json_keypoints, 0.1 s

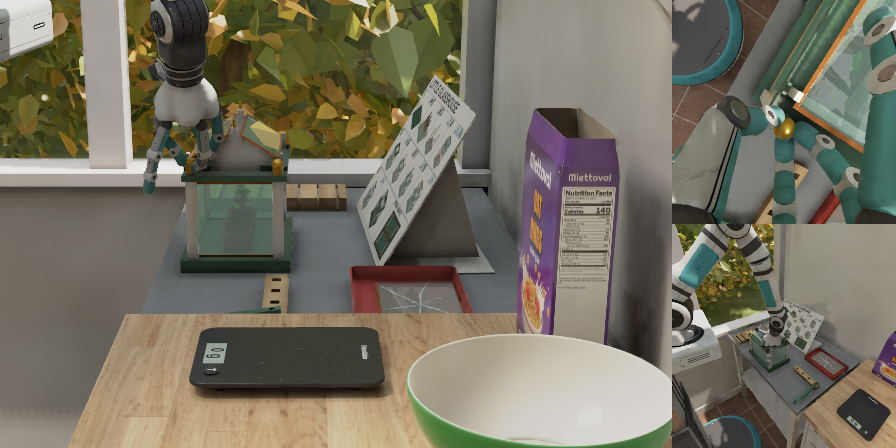R 441 19 186, -4 34 -94, 97 -22 -12, 13, tips 0 -13 145, 90 -29 145, 9 12 146, -8 12 146, -89 -29 145. Base. Camera 809 -1714 594, -7 96 -28, 100 8 1
{"arm": {"points": [445.5, -22.4, 298.5, 425.5, 22.3, 187.7, 457.0, 15.0, 183.9], "thumb": [0.0, -13.4, 145.3], "index": [89.9, -29.3, 145.0], "middle": [8.7, 12.0, 146.4], "ring": [-8.2, 12.2, 145.8], "little": [-89.2, -29.2, 144.6]}, "base": [0.0, 0.0, 0.000]}

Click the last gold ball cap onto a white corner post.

{"arm": {"points": [445.2, -22.4, 292.7, 427.0, 22.0, 181.8, 455.0, 15.5, 178.3], "thumb": [0.0, 12.6, 125.3], "index": [90.2, -29.8, 144.8], "middle": [-7.5, -10.8, 126.5], "ring": [6.7, -9.3, 127.9], "little": [-89.5, -29.1, 145.2]}}
